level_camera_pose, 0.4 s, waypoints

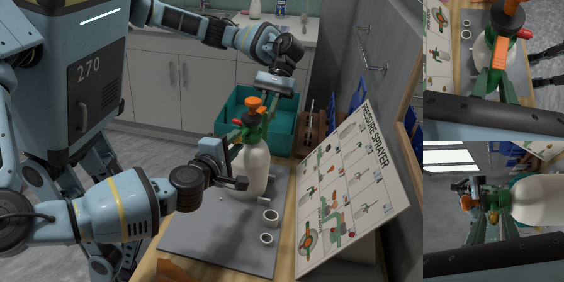R 66 429 658, 53 0 85, 17 98 -11, 27. L 152 443 801, -34 76 -55, -85 0 52, 21. Base. Camera 651, 1 55 84, 100 -1 0
R517607415553500585517598489027 L538611450466576445415500552021 B500500500

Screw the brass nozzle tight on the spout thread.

R517607415553500585525596484030 L538611450466576445415500552008
